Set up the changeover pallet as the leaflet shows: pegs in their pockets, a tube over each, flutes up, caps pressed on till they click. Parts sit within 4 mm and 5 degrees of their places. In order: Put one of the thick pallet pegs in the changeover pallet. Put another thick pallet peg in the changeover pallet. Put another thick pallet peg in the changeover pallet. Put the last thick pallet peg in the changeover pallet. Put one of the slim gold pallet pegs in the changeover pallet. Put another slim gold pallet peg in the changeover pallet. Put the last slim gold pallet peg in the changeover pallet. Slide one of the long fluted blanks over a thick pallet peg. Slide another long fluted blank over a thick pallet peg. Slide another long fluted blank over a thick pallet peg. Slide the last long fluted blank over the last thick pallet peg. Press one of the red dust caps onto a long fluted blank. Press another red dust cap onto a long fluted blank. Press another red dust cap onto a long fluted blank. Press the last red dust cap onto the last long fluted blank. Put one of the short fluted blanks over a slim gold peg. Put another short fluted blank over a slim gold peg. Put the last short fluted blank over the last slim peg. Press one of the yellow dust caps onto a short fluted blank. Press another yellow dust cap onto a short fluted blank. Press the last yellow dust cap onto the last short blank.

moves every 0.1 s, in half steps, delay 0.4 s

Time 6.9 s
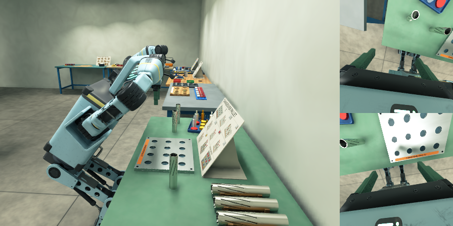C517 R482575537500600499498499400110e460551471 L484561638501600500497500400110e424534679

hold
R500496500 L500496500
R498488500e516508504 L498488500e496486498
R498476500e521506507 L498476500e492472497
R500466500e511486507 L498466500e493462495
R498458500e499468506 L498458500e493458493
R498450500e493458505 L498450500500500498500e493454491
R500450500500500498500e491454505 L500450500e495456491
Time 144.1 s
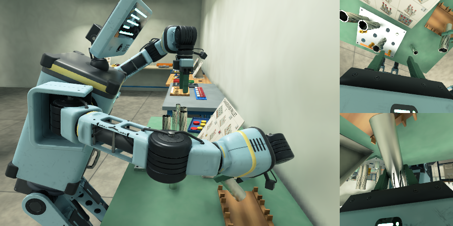C517 R537603416440561552447518417041e499560360 L514545474500600500515500401062e481506541

R458462596516514530500e499520506
R458462598517514528500e499522508
R458458598517514526500e501522510
R458460596515514526500e502524514
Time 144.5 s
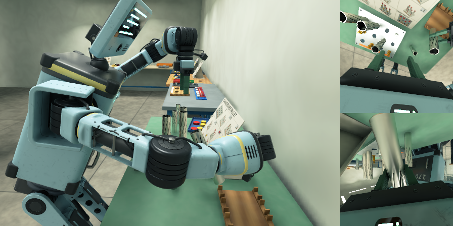C517 R528596436434540564435514425041e499565361 L514545474500600500515500401062e481506541

R460462594515512526500e504524519
R465462586513512522500
R469470575510510519500
R477474556508508515500
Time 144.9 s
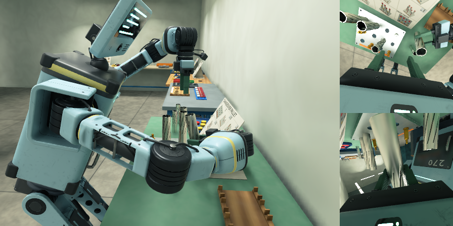C517 R519589455435520573427508433041e499570363 L514546474500600500515500401062e481506541

R485484537507506509500
R494490517
hold
hold
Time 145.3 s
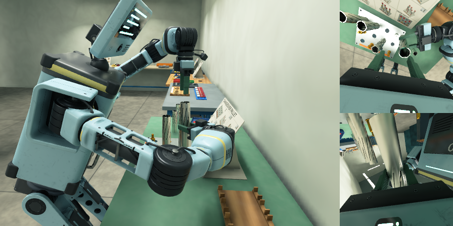C517 R512582473439504579421501439041e500574368 L514545474500600500515500401062e481506541

hold
L498520496
L497540494
L497550496
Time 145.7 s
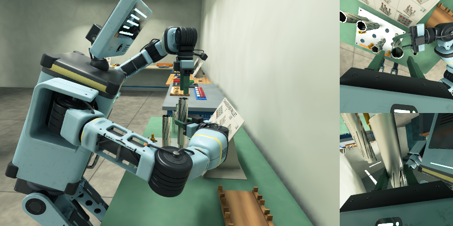C517 R511580476440501580420500440041e500575368 L514545474500600500515500401062e481506541

L498550498
R498498500 L498542500500502500500
L500528502
L500516502
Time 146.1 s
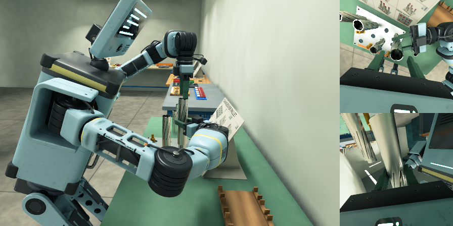C517 R511580476441501580420500441041e500575368 L514554473500600500515500401062e483509542

hold
hold
L498498498500500500460
L498498500500500500460
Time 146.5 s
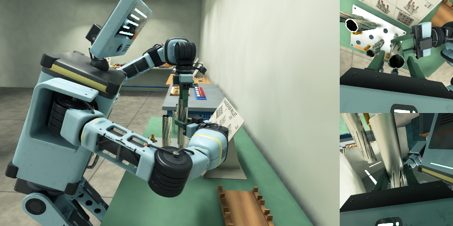C517 R511580476441501580420500441041e500575368 L514560473500600500514500401062e484513543

R500498500 L500500500500500500460
L500500500500500500460
L500500500500500500490
L500500500500500500490
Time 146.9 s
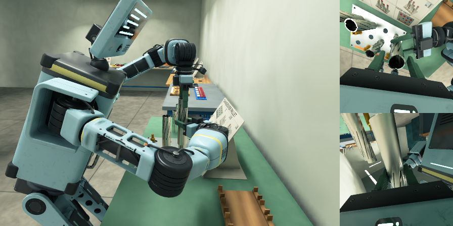C517 R511580476441501580420500441041e500575368 L514559473500600500514500401041e484513543

L500500500500500500490
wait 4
R500500500500500500524
hold
hold
hold
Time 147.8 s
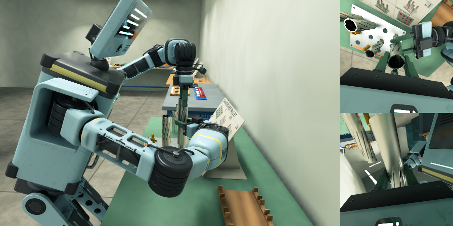C517 R511580476441501580420500441041e500575368 L514560473500600499514499401041e484513543

R505500489
R520500470
R537500448 L500492502
R549500431e494488481 L503484504
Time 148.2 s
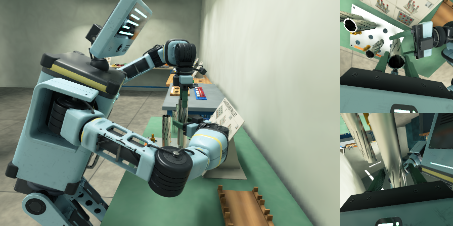C517 R511580476440500580420500440065e500575368 L514560473500600500514500401041e485513543

R553500428e496484483 L507494507
R548500435e499488492 L507518507
R537500448e499494494 L503528506
R527500463e500496498 L502520504
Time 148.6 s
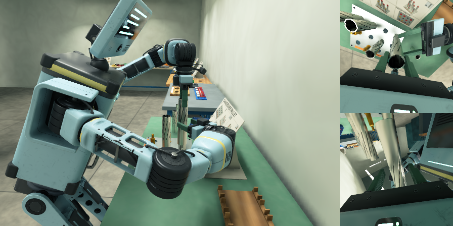C517 R520580464441501581419500441065e499573365 L515558473500600500514500401041e484513544

R515500480 L500510500
L498502500
R500500500 L498498500
hold
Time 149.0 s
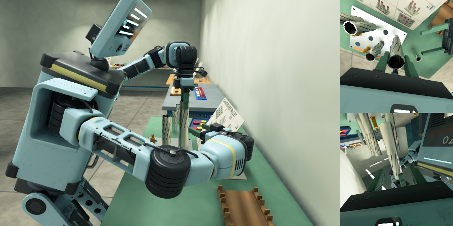C517 R527580454441500580420500441065e498572363 L516564475500600500514500401041e485515545

hold
L498514500
L496532500e504508500
L496538500e504510502
L498534500e506514503
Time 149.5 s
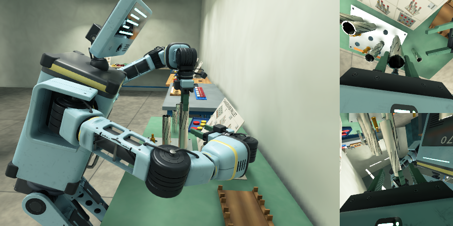C517 R528580453440501580420500440065e498572364 L515564475500600500514500401041e485515545

L498538502e507520505
L500544500e508520503
L498548500e508520501
L498544500e506516501
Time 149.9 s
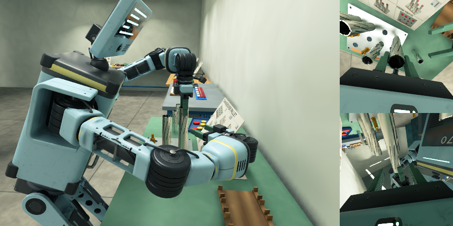C517 R528580453440501580420500440065e498572364 L515572474500600500514500401041e486518546

L498532500
L500520500
L500508500
hold
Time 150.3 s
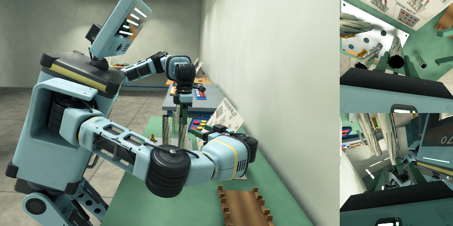C517 R528580453441501580420500441065e498571364 L515582474500600500515500401041e488523546

hold
R498486498497496494500 L500502500500500500513
R495474493494492485500 L500498500
R493476489491488477500 L500474500
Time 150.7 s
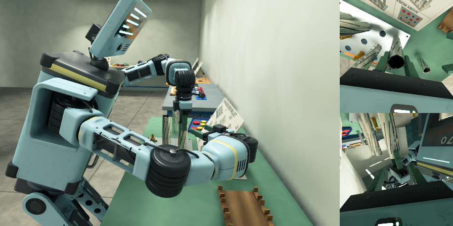C517 R528580453441501580420500441065e498571364 L515586474500600500514500401041e489524546

R492488485489486472500 L502446502500500500506
R492492483487484472500 L518428514500498500500
R492496483485484472500 L539426529500496500500
R492498483488484470500 L557442547500494500500
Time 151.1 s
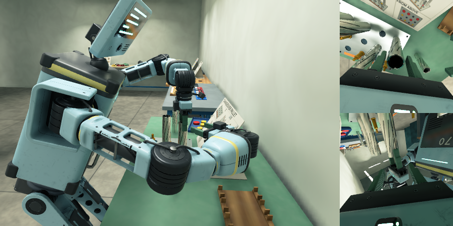C517 R527577452438508578422504437065e500567364 L515586474500600500514500401054e488523546

R492498483488484470500 L567466563500492500500e492494519
R494498481488484470500 L561496580500492500500e490504535
R494498481487484472500 L547516590500492500500
R492498479485484472500e500464496 L533530595502490500500
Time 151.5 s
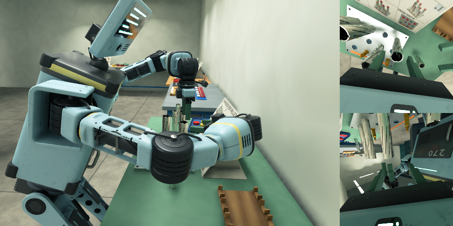C517 R525575448433532567434515426065e501560364 L523569481500600499517499401060e486519548

R493494477486484470500e497462492 L523538595502492500500
R491494471488484470500e492468485 L515546594500492500500
R488494464487484472500 L511548594500492498500
R487492456487484472500 L507548592500492500500
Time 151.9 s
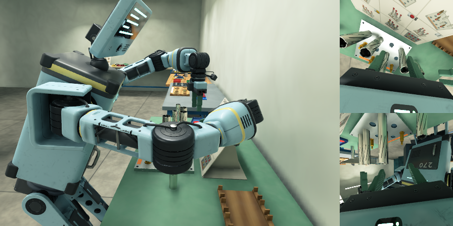C517 R524575444434550556446520418065e501553364 L533571497500600499523499403060e483522558

R484490452488484470500 L507550594500492500500e474526551
R482490445488486470500 L509552594500492500500e472522549
R479488439488486470500 L507550592500492500500
R478486433487484472500 L507550592502492500500
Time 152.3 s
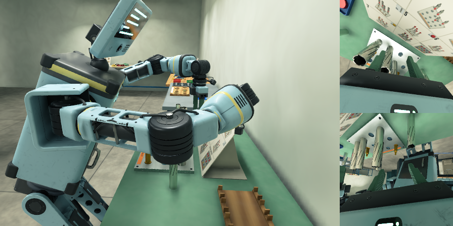C517 R522574437441569542461522410065e499547359 L536581518500600500529500404060e478529572

R477486427485484472500 L509552594502494500500
R473486422485484472500 L509550592500494500500
R472484418487484472500e446482445 L507550592500492500500e479524526
R470480414487484472500 L507548592500492498500e481520522
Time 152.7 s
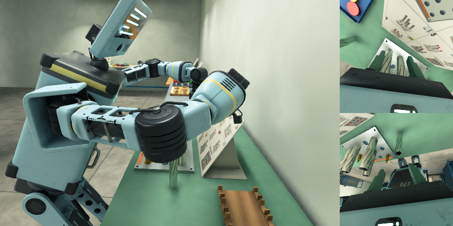C517 R517571422456586527479520404065e492542350 L538594542500600500536500407060e472535582

R467480407487484472500 L507550592500492498500e481524520
R467480407487486472500 L509550592500492500500e488526513
R467480407487486474500 L509552590502492500500
R470480416489488478500 L508546582502494500500
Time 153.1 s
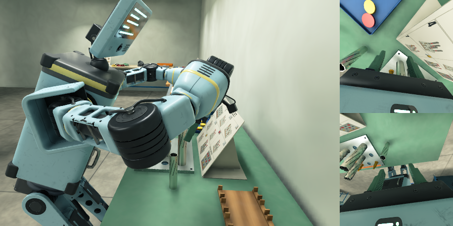C517 R512568406472595516493514401065e480538338 L539604560500600500540500408060e467541588

R475484426490490483500 L505544571500494500500
R480490445494492487500 L504538547
R488494466497496492500 L503530525
R494496485498498498500 L503514506
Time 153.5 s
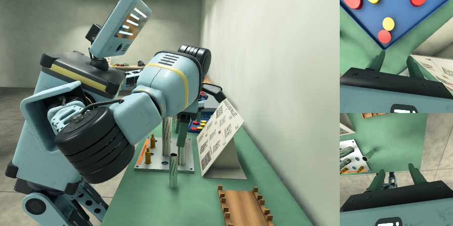C517 R505563386491600505506505400065e464540327 L541615580500600500545500411060e466547589

L502504502
L500500500
R500500500
L500502500500498500496
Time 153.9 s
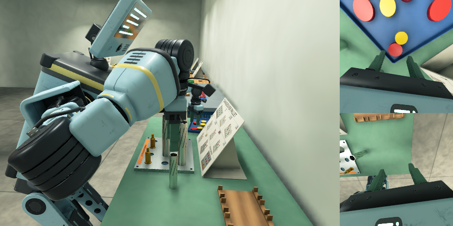C517 R501561375500600501511501401065e456542323 L541623589500600500547500412060e467551589

L500516502
L502534502500500500500
L502542502
L502540502e507512493
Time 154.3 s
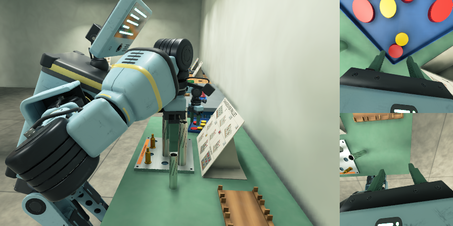C517 R501561375500600500511500401065e456542323 L542623589500600500547500412060e467551589

L500532500
L500518500
L500510500
hold
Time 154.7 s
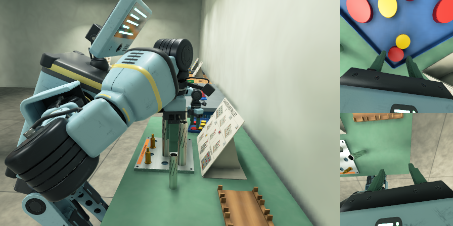C517 R501561375500600500511500401065e456542323 L542630590500600500548500412056e468555588

hold
L500500500500500500460
L498500500500500500460
L498500500500500500460
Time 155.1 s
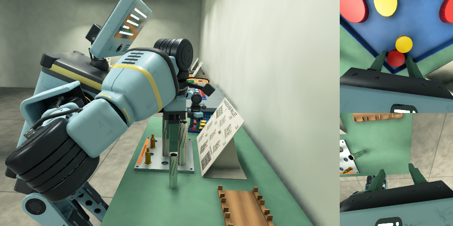C517 R501561375500600500511500401065e456542323 L542634590500600500548500412056e469556587

L500500502500500500490
L500500502500500500490
L500500500500500500490
hold
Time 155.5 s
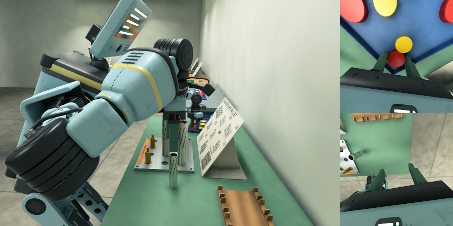C517 R501561375500600500511500401065e456542323 L542634590500600500548500412046e468556587

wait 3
L500474500
L500446496
L502424480
L501418458500502500500
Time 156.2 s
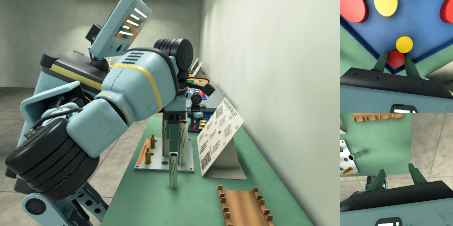C517 R501561375500600500511500401065e456542323 L542634590500600500548500412046e468556587

L504424438500504500500e500458498
L503438424e511462489
L504446414500504502500
L505452408
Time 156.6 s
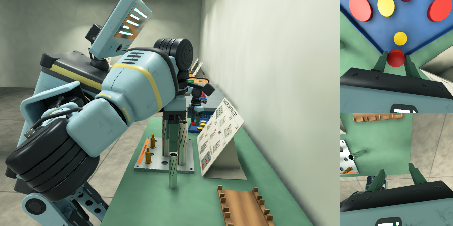C517 R501561375500600500511500401065e456542323 L542617584501600500547500412046e466549589

L505454406500504500500
L503456406500504500500
L501456407500504500500e522472470
L497456407500504500500e524470467
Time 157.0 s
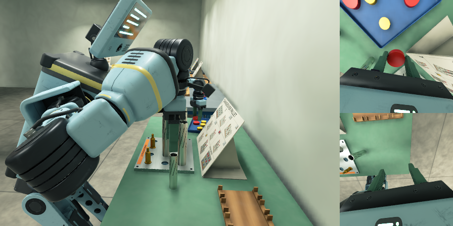C517 R501561375500600500511500401065e456542323 L543605564500600500545500410046e469542586

L493458408500504500500e520472468
L489456406498504500500e522476466
Re498496500 L487456408500504500500e522474466
L481456409500504500500e521474462
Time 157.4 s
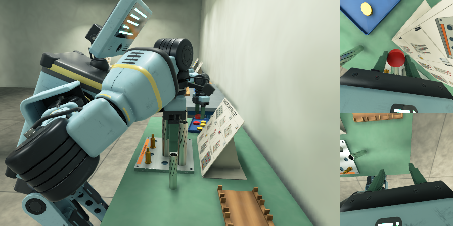C517 R501561375500600500511500401065e456542323 L543595543500600501542500409046e474536579

L477454411500504500500e517468460
R500502500 L472458412500504502500e515472462
L470458414500504502500e513472461
L466456415498504500500
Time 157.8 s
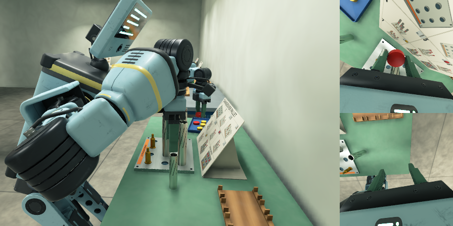C517 R501560375500600500511500401065e456541323 L540586525501600501539500408046e479530572

L464456417498504500500
L460458417500504500500
L460456415500504500500
L460458417500504500500e507466446
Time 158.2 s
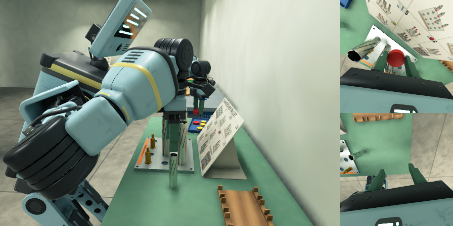C517 R501561375500600500511500401065e456541323 L533575504500600500536500407046e482524563

L463462425500504500500e502466450
L468470434
L479488455
L487504474500502500500
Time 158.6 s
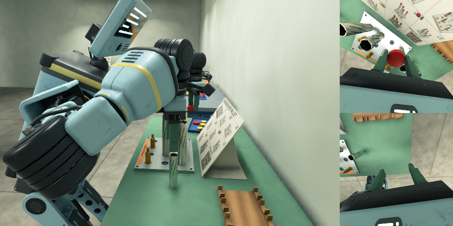C517 R501561375500600500511500401065e456541323 L525567487500600500533500406046e484517552

L493508489
L498504496
hold
hold
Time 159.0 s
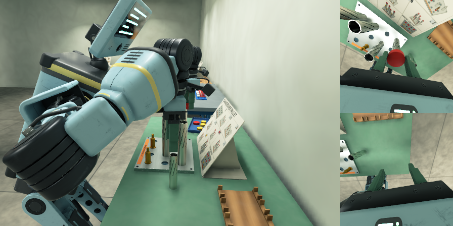C517 R501561375500600500511500401065e456541323 L520563476500600500532500405046e485514545

L496514502495500509500
L490530501490500517500
L488544499491500523500
L488548497493500523500
L492544497494500519500
